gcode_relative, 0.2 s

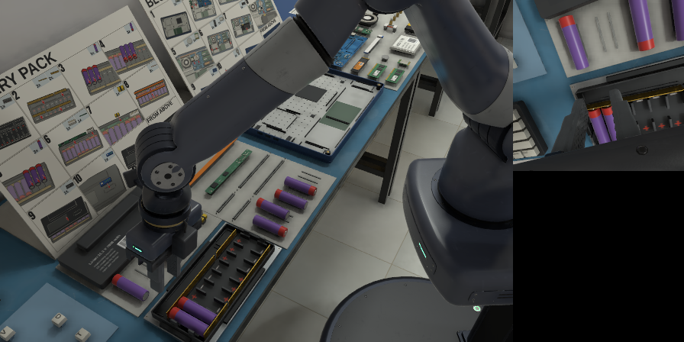R 592 141 65, 12 8 -99, -55 -83 -13, 28. Camera 464 591 687, -2 -74 -68, -100 4 -1

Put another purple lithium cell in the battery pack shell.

G91 G1 X33.0 Y-12.2 Z-1.1 A-2.6 B3.7 C0.0 S28.8
